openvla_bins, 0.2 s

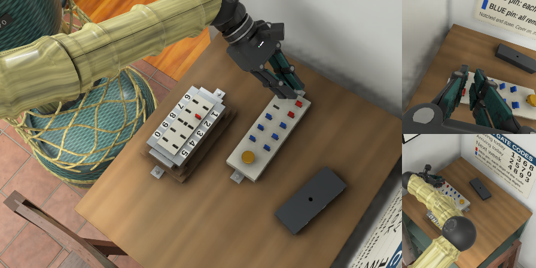R 178 -96 864, 66 64 40, -60 76 -22, 14. Camera 858, -11 -35 -93

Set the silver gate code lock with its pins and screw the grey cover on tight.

129 130 134 128 128 128 32
